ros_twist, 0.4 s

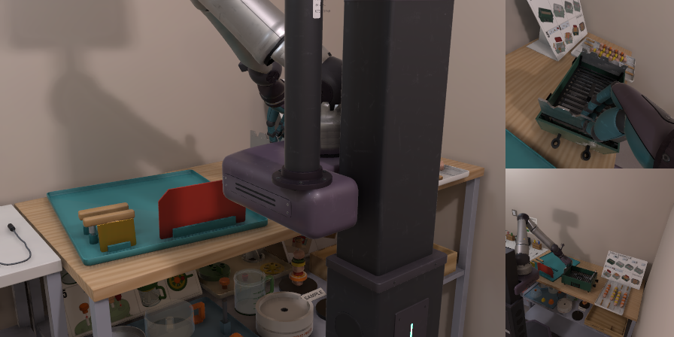R 445 -193 184, 34 5 -94, 6 -100 -3, 0, tips 15 37 124, 23 51 125, 6 52 125, -10 43 56, -22 42 51. Base. Camera -650 665 520, 78 -56 -29, -59 -81 -1

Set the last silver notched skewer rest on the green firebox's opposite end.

twist: {linear: {x: 0.000, y: 0.000, z: -0.024}, angular: {x: -0.01, y: 0.00, z: 0.00}}
gripper: {position: 0.000}
thumb: {thumb_x: 0.000, thumb_y: 0.000, thumb_z: 0.000}
index: {index_x: 0.000, index_y: 0.000, index_z: 0.000}
middle: {middle_x: 0.000, middle_y: 0.000, middle_z: 0.000}
ring: {ring_x: 0.000, ring_y: 0.000, ring_z: 0.000}
little: {little_x: 0.000, little_y: 0.000, little_z: 0.000}
cmd_vel: {linear: {x: 0.000, y: 0.000}, angular: {z: 0.000}}
